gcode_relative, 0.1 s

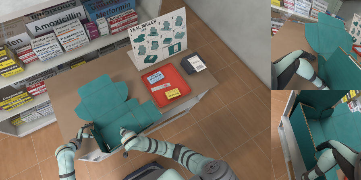R 421 -41 747, -13 -33 -93, 90 34 -25, 81, tips 13 -7 103, 18 84 105, 3 90 105. L 535 126 766, -12 -85 -50, -94 -6 33, 81, tips 11 12 102, 18 -86 105, 4 -90 105. Base. Camera 258 2 1719, 38 -20 -91, -46 -89 0

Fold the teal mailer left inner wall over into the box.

T1 G91 G1 X0.0 Y0.0 Z0.0 A0.0 B0.0 C0.0 S66.4
T2 G91 G1 X0.2 Y-3.2 Z1.6 A-0.9 B0.2 C-3.6 S80.6
T2 M100 (index) 0.0 -1.1 0.2
